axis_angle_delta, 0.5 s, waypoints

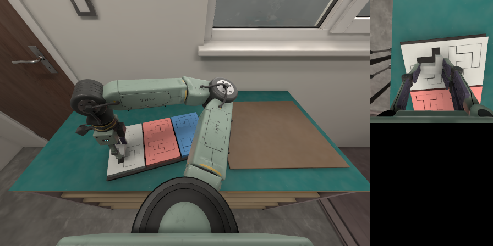R 468 259 80, -3 11 -99, 98 18 -1, 49. Base. Head 0 50. Camera 233 0 517, 64 0 -77, 0 -100 0

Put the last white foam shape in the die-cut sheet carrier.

position: -0.6 1.3 -0.6; rotation: 0.09 0.00 1.00 5.0; gripper: 4.9
base: 0.0 0.0 0.0
head: 0.1 -0.1
